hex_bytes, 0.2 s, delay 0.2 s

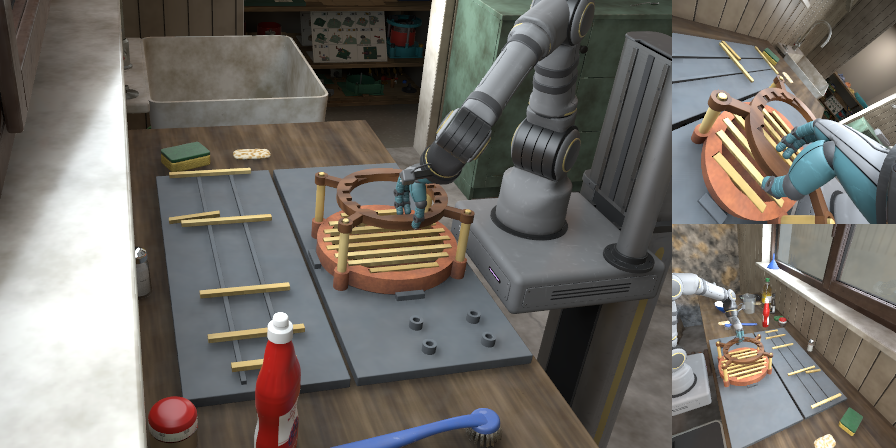R 164 627 1099, 0 100 -2, -33 2 94, 35, tips 13 16 104, 20 64 106, 6 63 105. Base. Camera 779, 3 51 86, 100 -6 0

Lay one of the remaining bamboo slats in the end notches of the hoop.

7FF8017F18008008008ED800800800800800800800800800800800800
